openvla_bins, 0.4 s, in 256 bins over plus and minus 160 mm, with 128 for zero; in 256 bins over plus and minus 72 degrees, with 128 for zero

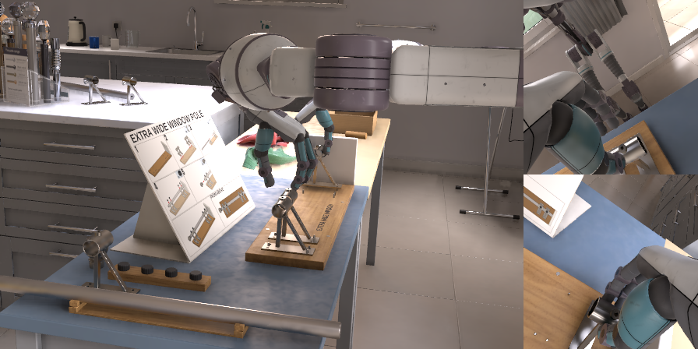R 159 -70 1890, 20 96 18, -95 15 26, 28, tips 21 34 153, 34 82 155, 9 82 154. L 45 10 1399, 1 97 25, -97 -6 24, 37, tips 21 -29 153, 33 -86 155, 9 -86 155. Base. Camera 533, 3 -97 -26

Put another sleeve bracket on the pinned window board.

128 130 129 128 128 128 28 128 128 128 128 128 128 128 128 128 126 128 127 128 126 128 80 128 129 128 128 127 128 128 128 128 128 128 128
